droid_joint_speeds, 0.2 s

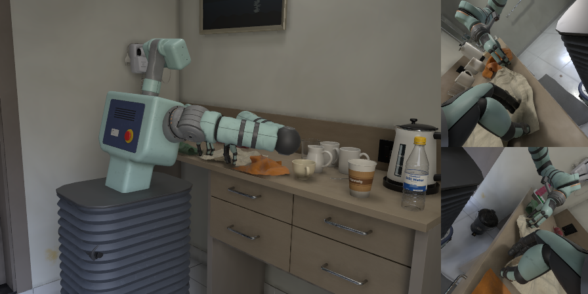R joints 64 71 -48 134 103 -68 10, 404 -112 861, 7 -1 -100, 14 99 0, 25, tips 13 21 105, 18 58 107, 3 60 106. L joints 72 65 -56 124 107 -66 7, 433 87 853, 0 0 -100, -14 99 0, 29, tips 13 -17 105, 17 -57 106, 2 -59 105. Torso joints 151. Base. Camera -782 -1291 1259, 68 71 -20, 73 -69 2

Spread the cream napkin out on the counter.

[-0.03, 0.04, 0.01, 0.07, -0.03, 0.02, 0.03, 0.54, -0.002, 0.007, 0.003, 0.001, -0.005, -0.001, 0.001, 0.006, -0.001, -0.03, 0.05, 0.02, 0.02, 0.02, 0.01, -0.04, 0.44, -0.001, -0.009, 0.000, 0.007, -0.023, -0.008, 0.002, -0.013, 0.002, 0.000, 0.000, 0.000, 0.00]
